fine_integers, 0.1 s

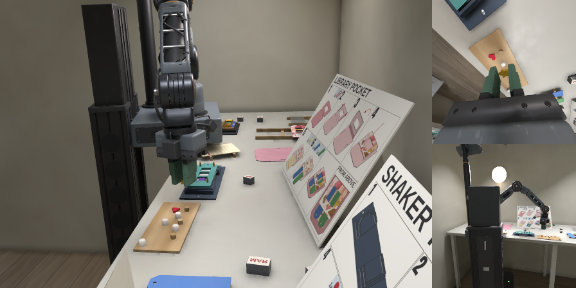R 73 -513 90, 0 -1 -100, 87 -50 1, 19. Base. Camera 120 -1320 401, 3 96 -28, 100 -5 -5
7253,-51251,9048,27069,15729,-9,1891,0,0,0

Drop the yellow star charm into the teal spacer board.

8434,-45804,9041,27810,14553,70,1634,24,-1,3
